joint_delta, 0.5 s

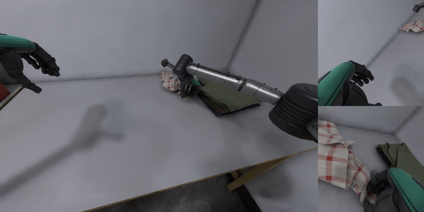R joints 103 35 -88 74 48 -89 93, 704 -255 16, 1 0 -100, 61 -80 1, 20, tips 16 31 123, 21 65 124, 4 67 125, -12 65 122, -28 67 109. L joints 81 65 -35 120 70 -81 31, 560 230 208, 17 -5 -98, -95 26 -18, 52, tips 15 -13 125, 21 -80 126, 4 -80 126, -12 -81 122, -28 -83 109. Torso joints 112. Base. Head -10 24. Camera 228 -16 385, 73 -16 -67, -16 -98 5

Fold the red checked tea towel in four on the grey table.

R497499500496501504498480t502527491i499483495m500489498r500495500l501495500 L501498499499499499500499t500500500i500500500r500500500l500500500 B500500500
